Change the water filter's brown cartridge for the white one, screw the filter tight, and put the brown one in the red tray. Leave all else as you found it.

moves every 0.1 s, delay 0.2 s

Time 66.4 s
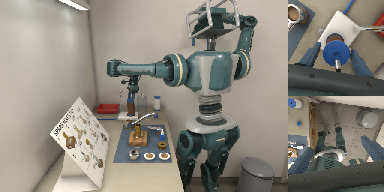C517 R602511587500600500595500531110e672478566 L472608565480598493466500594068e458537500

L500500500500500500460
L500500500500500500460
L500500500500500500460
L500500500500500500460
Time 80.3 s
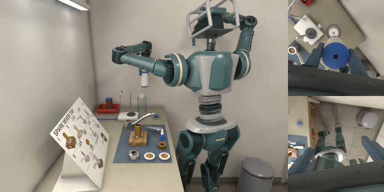C517 R602511587500600500595500531110e672477566 L494562585488598517579500562053e462521512

L472501480499489500500
L482500487499492500500
L491499494500496500500
hold
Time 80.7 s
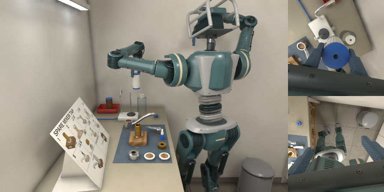C517 R602511587500600500595500531110e672477566 L481562576485598514567500575053e459525501

hold
L501500500
L500500499
L495501494
L489501488
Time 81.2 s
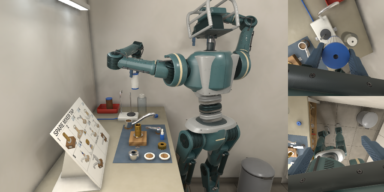C517 R602511587500600500595500531110e672477566 L480562575484598514566500575053e459526501

L485501483
L484502482
L487505486
L491507490
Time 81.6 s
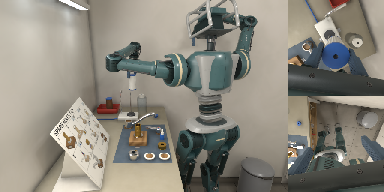C517 R602511587500600500595500531110e672477566 L474563569485598514566500575053e458529493

L496509495
L499509498
L500509500
L500508500
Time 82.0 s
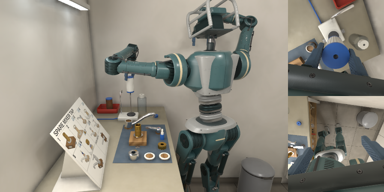C517 R602511587500600500595500531110e672477566 L472567566485598514566500575053e458531489

L500506500
L500505500
hold
hold
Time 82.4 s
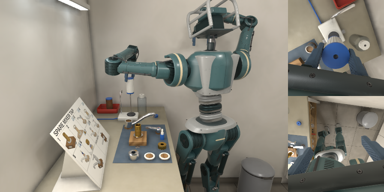C517 R602511587500600500595500531110e672477566 L472568566484598514566500575053e458531488

L500515500
L500527500
L500538500
L500546500
L500550500
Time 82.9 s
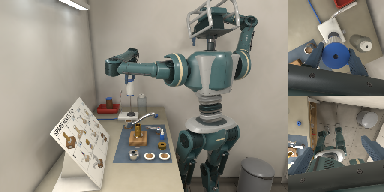C517 R602511587500600500595500531110e672477566 L472576566484598514566500575053e458533487

L500551499e501505498
L500550499
L500547499
L500539499
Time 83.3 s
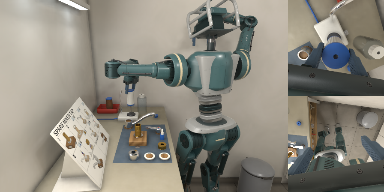C517 R602511587499600500595500531110e672478566 L472595566484598515566500575053e458536487

L500530499
L500524499
L500520498
L500518498
